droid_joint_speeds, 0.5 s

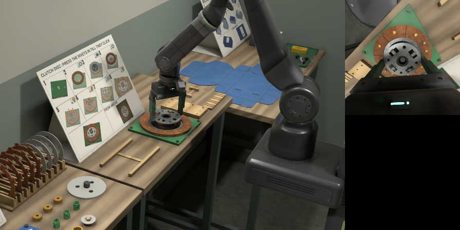R joints -10 40 100 0 40 44, 497 7 50, 0 0 -100, 57 82 0, 100. Torso joints 490. Base. Camera -200 1625 939, 34 -82 -45, -91 -42 7

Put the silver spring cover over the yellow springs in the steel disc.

[0.00, 0.05, 0.00, 0.00, -0.05, 0.00, 0.18, 0.000, 0.000, 0.000, 0.000]
